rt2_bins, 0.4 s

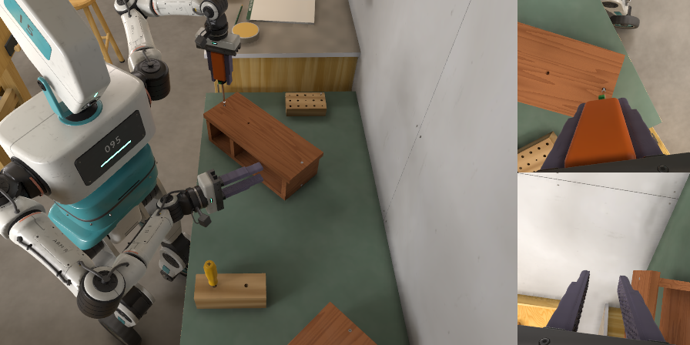R 400 238 218, 48 88 0, 0 0 -100, 40. L 90 483 244, 0 1 -100, -97 -24 0, 42. Base. Camera 838 -385 1180, -36 51 -78, 83 56 -1

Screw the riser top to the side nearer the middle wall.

0 128 128 128 128 128 128 175 127 128 125 128 128 128 192 128 128 128
